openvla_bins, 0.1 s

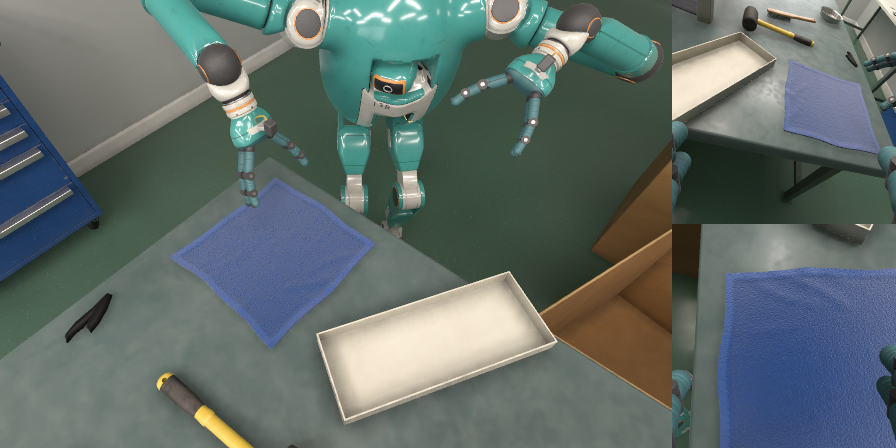R -118 -92 825, 36 79 50, -65 60 -47, 126, tips 0 -75 146, 12 74 147, -12 74 147. L 290 -191 776, -66 74 12, -73 -67 11, 126, tips 0 75 145, 12 -74 147, -12 -74 147. Camera 773, -1 -60 -80

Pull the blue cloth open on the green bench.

120 126 127 128 126 129 255 128 128 128 128 128 128 128 128 128 128 128 128 128 128 128 255 128 128 128 128 128 128 128 128 128
